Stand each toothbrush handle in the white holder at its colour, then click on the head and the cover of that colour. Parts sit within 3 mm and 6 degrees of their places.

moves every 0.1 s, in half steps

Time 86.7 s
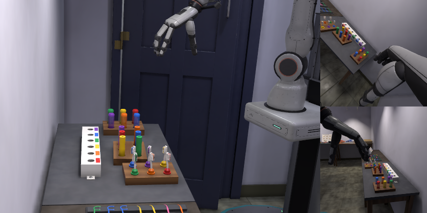C516 R524574704500600500410500456136t521485675i530648677m506649678r482650673l460647646e642488679

hold
B503503500
B510510500
B521519500
R499500494 B531528500
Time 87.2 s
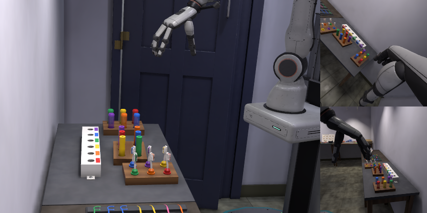C516 R521574697500600500410500456136t521484675i530648677m506649678r482650673l460647646e640488673

B538534500
B542539500
B545541500
B545541499
B541538499
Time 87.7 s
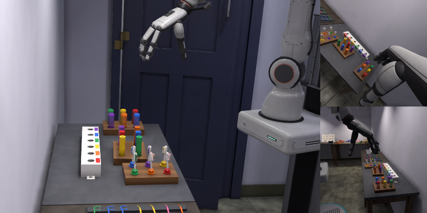C516 R509574667500600500410500456136t521484675i530648677m506649678r482650673l460647646e628488645

B536533500
B528526500
B519517500
B509508500
hold
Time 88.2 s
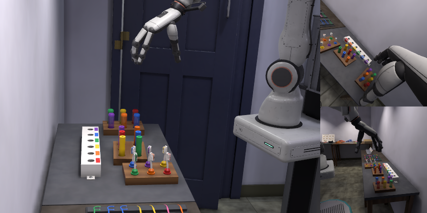C516 R503574653500600501410500456136t521484675i530648677m506649678r482650673l460647646e622488628

hold
hold
hold
hold
Ri499500500m500495500
Ri496500500m500466495r500478502l501493503
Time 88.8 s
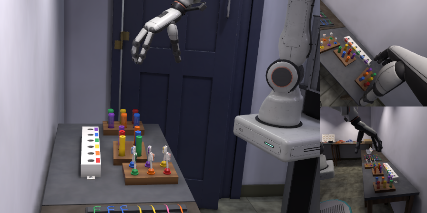C516 R504574654500600500410500456136t521484675i530648677m506648678r482650673l460647646e622488628

Ri494500500m501428470r500439488l503462509
Ri493500499m502427443r503413448l509419487
Rm503455440r504434425l509418448
Rm502484464r503472442l506452435
Rl502490458
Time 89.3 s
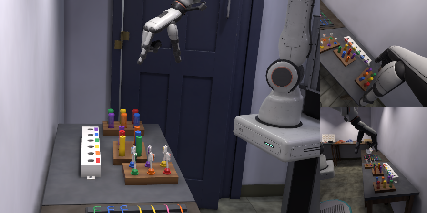C516 R504574654500600500410500456099t521484675i522644678m508565617r485556611l469555616e622488628

Rm500498492l500502482
Rt500501500i499500500m500499494r500501494l500502493
R499500494500498500500t500507501i500495500
R494500488500496500500t500512501i500490500
R489500477500494500500t500516501i500489500
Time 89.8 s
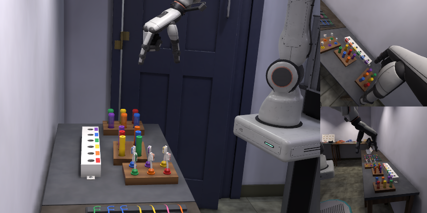C516 R503574653500600500411500455087t522491676i521637678m509562606r486557594l469556585e621488628

R486502468500494500500t500513500i500490499l501500500
R482504457500494500500t500513500i500489500
R476508448500494500500t500513500i500488500
R474512444499494502500t500513500i500487500
R475516442499492502500t500511500i500488500
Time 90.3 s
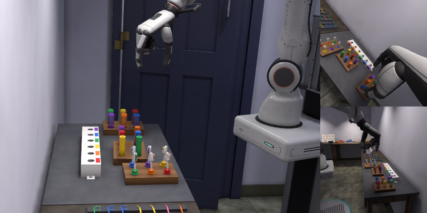C516 R497576641500600501414501450055t522513677i521618678m509562606r486557594l470556585e619488630

R476520445499492502500t500510500i500488500
R476522445499492502500t500510500i500488500
R476522445499494502500t500509500i500488500
R477524446499494502500t500509500i500495500
R479528447499492502500t500504500i500499500
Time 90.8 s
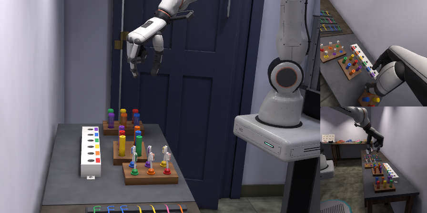C516 R491582626501600501417501444032t522528677i522601678m509562606r486557594l470556585e612488631

R479530447499492502500t500509499i501489498m500500498r500500498l500500499
R479530447499492502500t499500500i500499500m500501500r501500500l500499500
R481532449499492502500t500501500i500499500m500500501r500500501
R482532450498492503500t501517496i501485496m500500498r500500498l501500498
R482534450498492503500t500500501i499500500m500500501r499500500l501500500
